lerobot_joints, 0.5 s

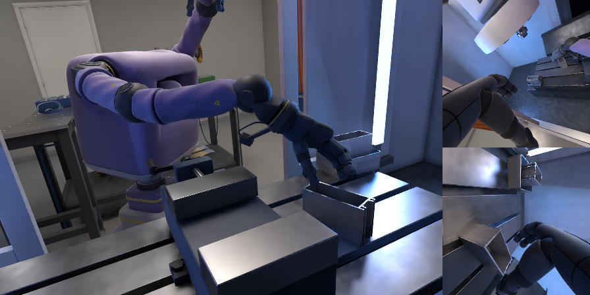R joints 84 31 -56 36 69 -47 -75, 773 -426 109, 51 -50 -71, 58 80 -15, 74, tips 17 -5 105, 26 85 107, 7 85 107. L joints 142 -5 -73 72 -88 108 -102, 406 -79 460, 0 0 -100, -100 0 0, 83, tips 17 11 104, 26 -92 107, 7 -92 107. Torso joints 301. Camera 786 -907 336, -39 86 -33, 92 38 -11
{"right_j1.pos": 84.3, "right_j2.pos": 31.3, "right_j3.pos": -56.3, "right_j4.pos": 36.1, "right_j5.pos": 68.6, "right_j6.pos": -46.7, "right_j7.pos": -75.4, "right_grip.pos": 89, "right_thumb_x.pos": 16.6, "right_thumb_y.pos": -4.8, "right_thumb_z.pos": 105.5, "right_index_x.pos": 26.3, "right_index_y.pos": 84.7, "right_index_z.pos": 106.9, "right_middle_x.pos": 7.2, "right_middle_y.pos": 84.7, "right_middle_z.pos": 106.9, "left_j1.pos": 141.6, "left_j2.pos": -4.7, "left_j3.pos": -73.2, "left_j4.pos": 72.2, "left_j5.pos": -88.4, "left_j6.pos": 107.5, "left_j7.pos": -101.9, "left_grip.pos": 100, "left_thumb_x.pos": 16.7, "left_thumb_y.pos": 10.8, "left_thumb_z.pos": 104.2, "left_index_x.pos": 26.3, "left_index_y.pos": -91.8, "left_index_z.pos": 106.6, "left_middle_x.pos": 7.2, "left_middle_y.pos": -91.8, "left_middle_z.pos": 106.6, "t1.pos": 301.3}

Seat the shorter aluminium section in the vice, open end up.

{"right_j1.pos": 79.9, "right_j2.pos": 30.2, "right_j3.pos": -55.1, "right_j4.pos": 34.2, "right_j5.pos": 69.0, "right_j6.pos": -41.7, "right_j7.pos": -77.8, "right_grip.pos": 72, "right_thumb_x.pos": 16.8, "right_thumb_y.pos": 3.7, "right_thumb_z.pos": 105.7, "right_index_x.pos": 26.3, "right_index_y.pos": 77.7, "right_index_z.pos": 106.9, "right_middle_x.pos": 7.2, "right_middle_y.pos": 77.7, "right_middle_z.pos": 106.9, "left_j1.pos": 141.6, "left_j2.pos": -4.7, "left_j3.pos": -73.2, "left_j4.pos": 72.1, "left_j5.pos": -88.4, "left_j6.pos": 107.5, "left_j7.pos": -101.9, "left_grip.pos": 100, "left_thumb_x.pos": 16.7, "left_thumb_y.pos": 10.8, "left_thumb_z.pos": 104.2, "left_index_x.pos": 26.3, "left_index_y.pos": -91.8, "left_index_z.pos": 106.6, "left_middle_x.pos": 7.2, "left_middle_y.pos": -91.8, "left_middle_z.pos": 106.6, "t1.pos": 301.3}
